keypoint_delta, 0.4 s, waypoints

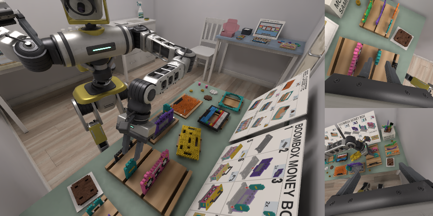R -354 129 358, 59 73 -35, -58 8 -81, 110. L -90 419 278, -19 92 -33, -87 -1 49, 36. Base. Camera 1325, 2 64 77, 100 -3 0

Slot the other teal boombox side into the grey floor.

R500500500 L497501486497499504493498498 B500500500
